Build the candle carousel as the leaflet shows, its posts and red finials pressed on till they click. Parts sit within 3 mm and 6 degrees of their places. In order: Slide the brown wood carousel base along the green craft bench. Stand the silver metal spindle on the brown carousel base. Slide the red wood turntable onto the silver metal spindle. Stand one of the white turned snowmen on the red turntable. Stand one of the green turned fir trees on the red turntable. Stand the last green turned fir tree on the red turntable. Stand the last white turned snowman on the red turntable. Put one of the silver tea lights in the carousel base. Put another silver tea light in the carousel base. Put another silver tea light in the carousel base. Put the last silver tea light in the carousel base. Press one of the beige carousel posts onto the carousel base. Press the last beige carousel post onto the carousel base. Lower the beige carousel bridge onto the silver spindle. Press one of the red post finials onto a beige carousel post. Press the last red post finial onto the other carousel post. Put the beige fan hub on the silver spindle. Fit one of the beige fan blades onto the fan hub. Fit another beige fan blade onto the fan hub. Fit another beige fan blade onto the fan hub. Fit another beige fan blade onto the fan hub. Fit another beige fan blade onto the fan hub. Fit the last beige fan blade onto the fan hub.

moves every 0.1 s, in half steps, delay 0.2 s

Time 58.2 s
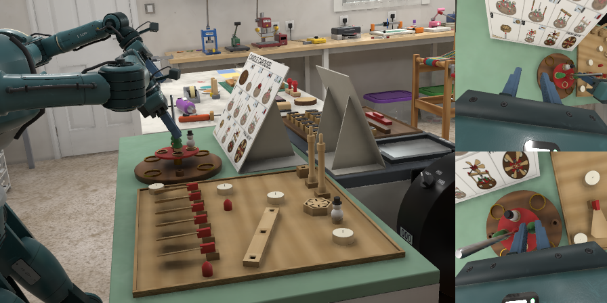C517 R463587566545589506513500401017e448539488 L450558629557580483500480402038e348533656

R500510500
R500512500499500502500
R498514499
R496514500
hold
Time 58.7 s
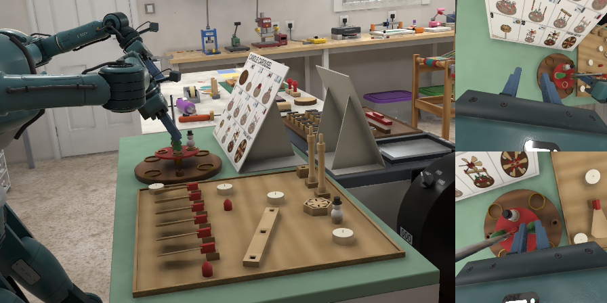C517 R463589566544590504513498401017e448540489 L450558629557580483500480402038e348533656

hold
hold
R500502500500500500515
R500502500500500500513
R500500500
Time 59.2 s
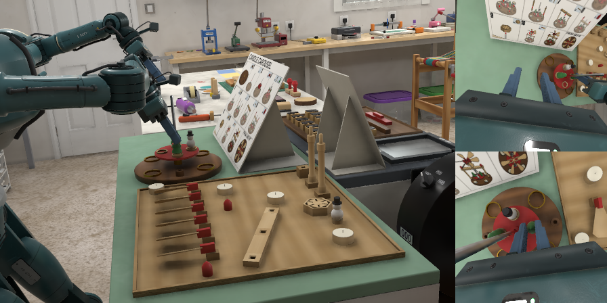C517 R462590566544590504513498401017e448540489 L450558629557580483500480402038e348533656

hold
hold
hold
R491478500
R486458492500500500508
R507454467501500498500
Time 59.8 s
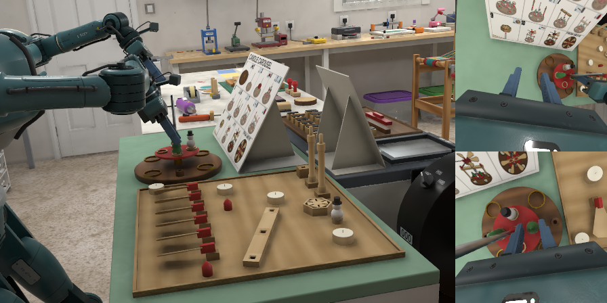C517 R462590566544590504513498401030e448540489 L450558629557580483500480402038e348533656

R537464438500500496500
R560482421501500494500
R570500416502500492500
R574510413500500491500
R572512412501500489500
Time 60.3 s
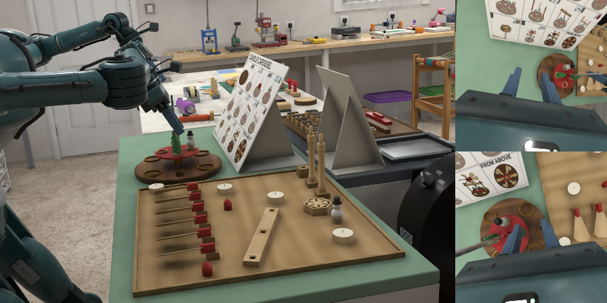C517 R470581552547588505513499401038e451536472 L450558628557580483500480402038e348533656

R574512413501500489500
R573512415501500489500
R573510415502500488500
R573510415502500488500
R574510413502500488500
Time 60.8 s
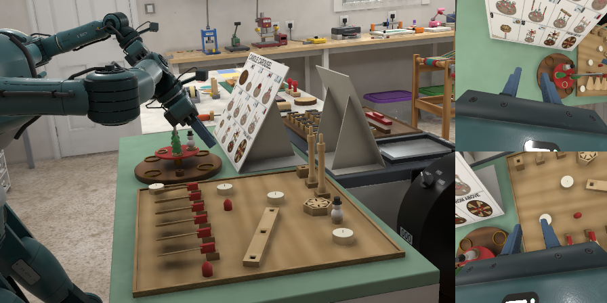C517 R489584529556583507513499401038e449538448 L450558629557580483500480402038e348533656

R574510413502500488500
R574510413502500488500e477502443
R572510412502500488500e477500451
R571510414502500488500
R571510414501500489500
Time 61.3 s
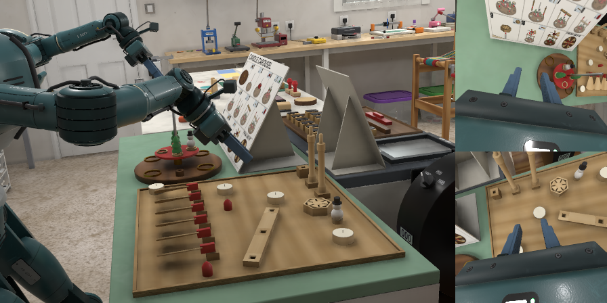C517 R510587506565576509513500401038e443540431 L450558629557580483500480402038e348533656

R573508415501500489500
R573512415501500489500
R575516420500500491500
R572520433501500494500
R557524459500500496500e507506513
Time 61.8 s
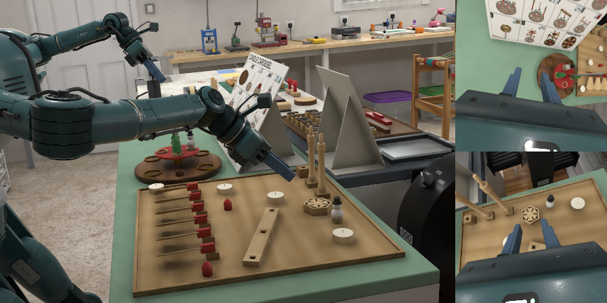C517 R529590483572569510514500401038e438542423 L450558629557580483500480402038e348533656

R540522481e512504520
R521512496501500498500
hold
hold
hold
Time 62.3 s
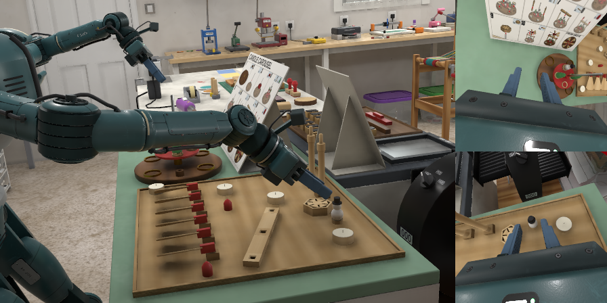C517 R541595475573567511514500401038e440544426 L450558629557580483500480402038e348533656

R512510502
R523522504
R527526506
R524522502
R521518503
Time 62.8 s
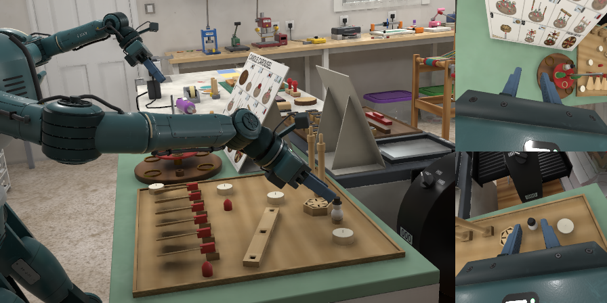C517 R544598475573567511514501401038e442546431 L450558629557580483500480402038e348533656

R517516503
R511510501
hold
hold
R500500500500500500470
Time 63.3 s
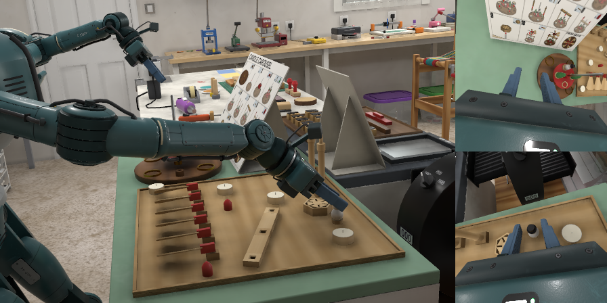C517 R549602476573567511514501401038e443548435 L450558629557580483500480402038e348533656

R500500500
hold
hold
hold
hold
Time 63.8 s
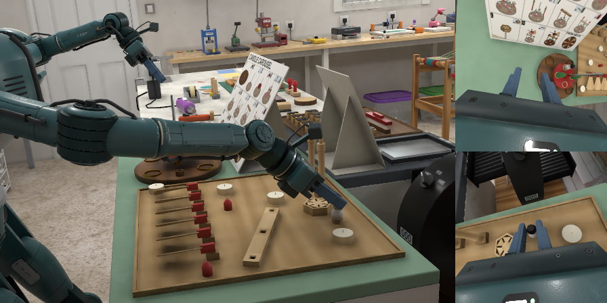C517 R548602476573567511514501401018e443548435 L450558629557580483500480402038e348533656

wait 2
R496480503
R487460507
R459452520
R428462538500498500500
R409474548500496500500
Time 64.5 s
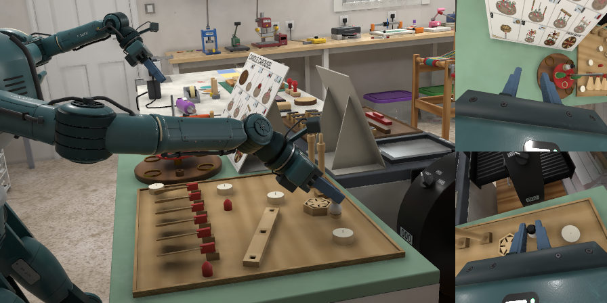C517 R546597477574567510514500401018e442545431 L450558629557580483500480402038e348533656

R403486551499494502500e481488464
R402492553499494502500
R402494553502494501500
R400494552502494501500
R400494552499494502500
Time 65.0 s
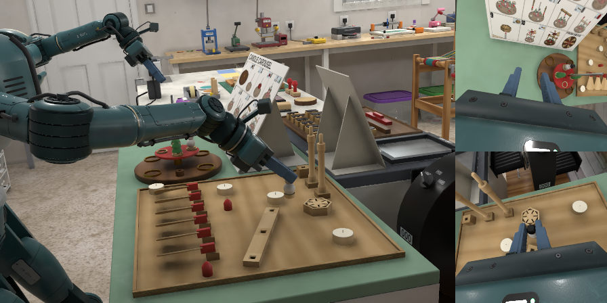C517 R521591490573567513518500402018e437543421 L450558629557580483500480402038e348533656

R401492554499494502500e499498497
R401494557501492503500e505498507
R404492561501492503500e513502519
R408494565499492502500e521506532
R413492573500492500500e528508548
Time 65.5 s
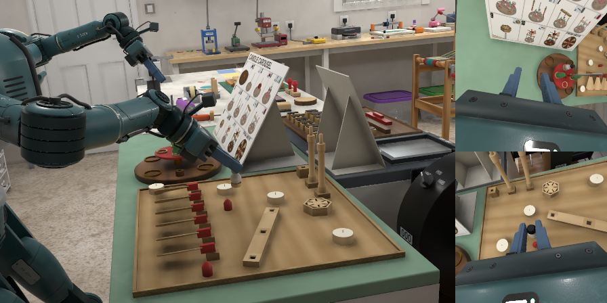C517 R495588504572567518524501403018e437543422 L450558629557580483500480402038e348533656

R419490579500494500500
R429490586500494500500
R435490592501492503500
R442490596501492503500e533502601
R451490599500494500500
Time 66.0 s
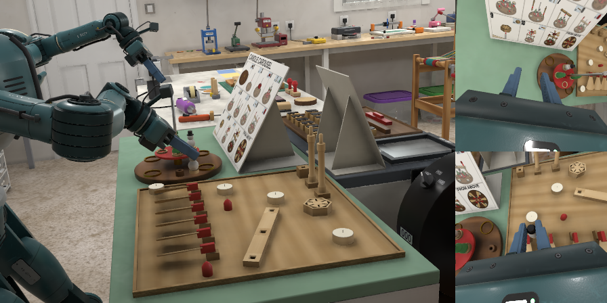C517 R473585525570567523530501405018e446546440 L450558629557580483500480402038e348533656

R457488602500494500500
R458488603500492500500
R460488604
R460490604502494501500e496480610
R459496601502494501500e491468603
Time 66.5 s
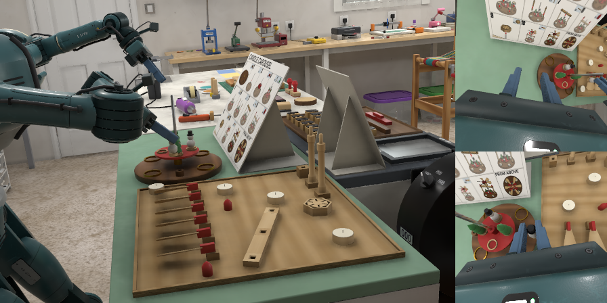C517 R460582552568568527536501407018e450547470 L450558629557580483500480402038e348533656

R464504592e484484590
R475518564e483504564
R488526534500498500500
R496520511
hold
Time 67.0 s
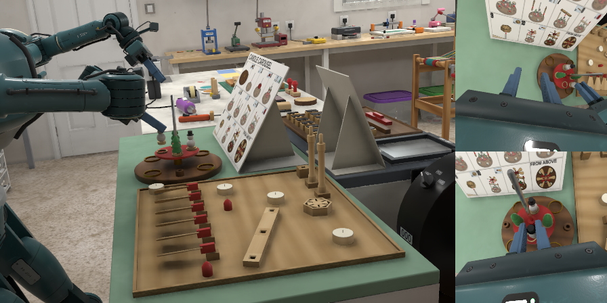C517 R452584574567568529538501408018e447544490 L450558629557580483500480402038e348533656

hold
R500500500
hold
R500504500
R499508502
R499512502
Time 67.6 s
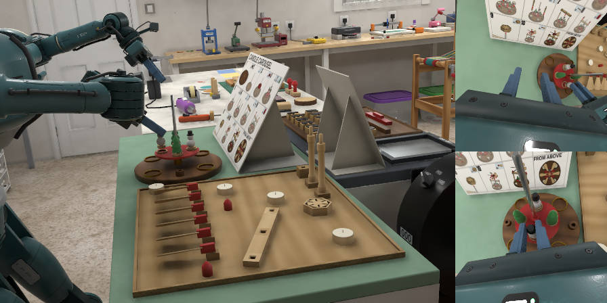C517 R451586575567568529539501408018e447545490 L450558629557580483500480402038e348533656

R500512500
R500512500
R500512500
hold
hold
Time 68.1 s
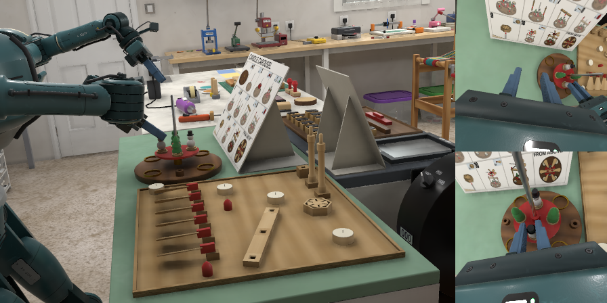C517 R451589575567568529539501408018e446547491 L450558629557580483500480402038e348533656

hold
R500500500501500498515
R500500500501500498512
hold
hold
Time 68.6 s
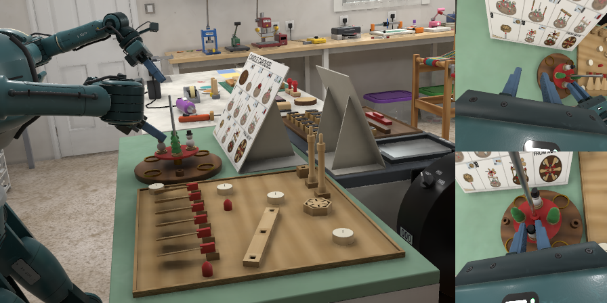C517 R451589575568567530539501408026e446547491 L450558629557580483500480402038e348533656

hold
hold
hold
R498498499
R486484492
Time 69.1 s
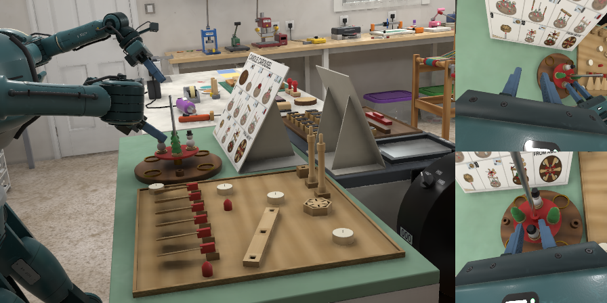C517 R451589575568567530539501408030e446547491 L450558629557580483500480402038e348533656

R473466483e506468497
R479450463500500504500e514446478
R495444440501504510500e521456446
R510448416504506514500e523476414
R519456405506506517500e518482398
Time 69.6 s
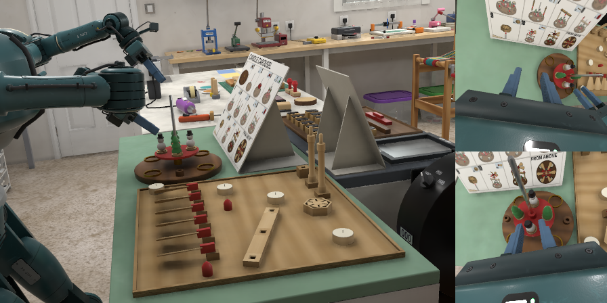C517 R447580567566569530538503408030e449539485 L450558629557580483500480402038e348533656

R524462401504508521500
R525464402503510523500
R526464400505510524500
R527468398505510524500
R526466400505510524500
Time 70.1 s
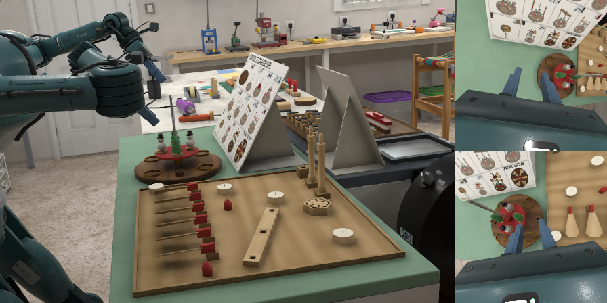C517 R453569541554579529530514406030e451536456 L450558629557580483500480402038e348534656

R525466402503510523500
R524466401504510521500e458490399
R526466400503510520500e454488403
R529470404502508517500e450488413
R528480413501508514500e453496428 L501500498
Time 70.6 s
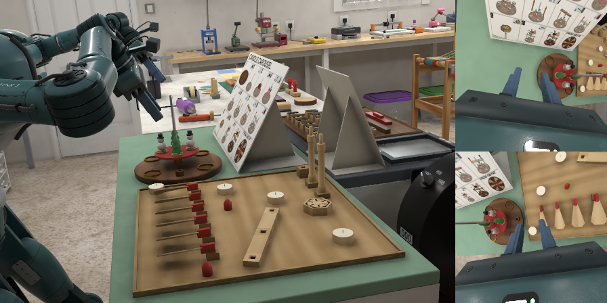C517 R460560514540587528517523404030e441534427 L450558629557580483500480402038e348533656

R526498441501506510500 L505486487
R522516469 L512478470502500501520
R513514489 L530490446503504504500
R506506497 L549508424504508505500e582478500
L558520413509510505500e596470497
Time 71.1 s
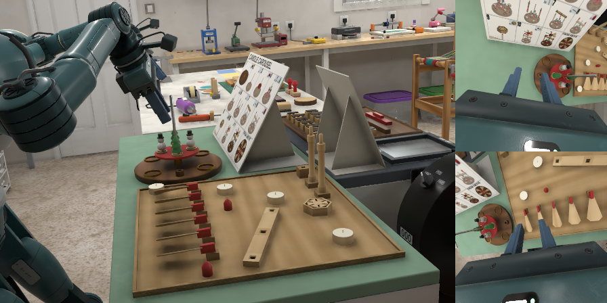C517 R466559501534590528512525404030e433535416 L454556620556581483498481402051e354532657

R500502500 L560524414510512506500
L558528413509512508500
L558530413508514507500
L556528412508516507500
L551528409509516508500
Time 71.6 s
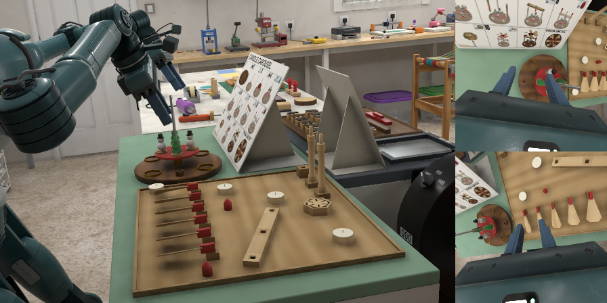C517 R466559501534590528512525404030e433535416 L469562598549586484489488401058e383525653

L546528406509516508500e600484444
L542530404508516507500e592484439
L536528403508516507500
L531530400508514507500
L525530399506514506500
